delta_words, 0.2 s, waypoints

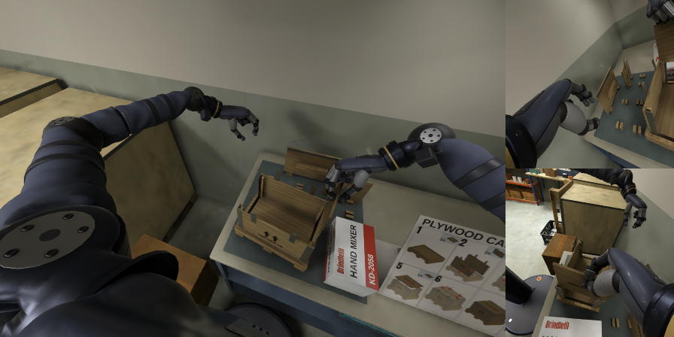R 219 414 273, -27 88 -39, -84 -2 55, 3, tips 15 37 125, 23 55 126, 7 56 125, -10 43 56, -22 42 51. L -16 436 560, 38 92 -6, -89 34 -31, 32, tips 14 -23 124, 23 -70 125, 7 -70 125, -10 -40 66, -21 -40 59. Base. Camera 734, 0 74 67, 100 0 0

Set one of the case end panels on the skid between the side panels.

R right 4 near 1 ccw 5 close 3t501512496i499494498m500494497r500500500l501500500 L right 0 open 1t500500500i500500500m500500500r500500500l500500500 B500500500
